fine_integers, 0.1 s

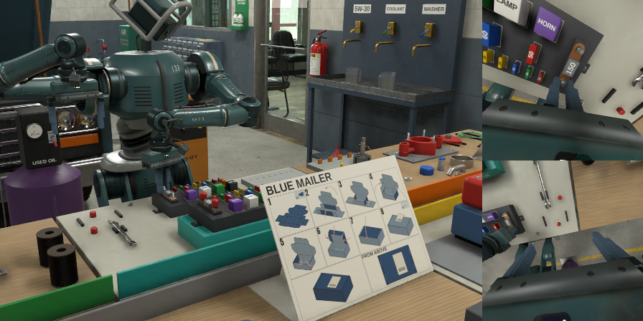R 336 -338 1125, 1 0 -100, -2 -100 0, 110. L 345 -108 907, 0 0 -100, 19 -98 0, 13. Base. Camera 1672 -718 1431, -79 53 -29, 56 83 0
33608,-33843,112494,31392,-276,97,11000,34490,-10755,90735,-31262,-2947,-28,1260,0,0,0

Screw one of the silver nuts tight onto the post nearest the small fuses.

33599,-33815,112469,31393,-276,96,11000,34533,-10578,90735,-31001,5001,-40,982,-1,-16,-1
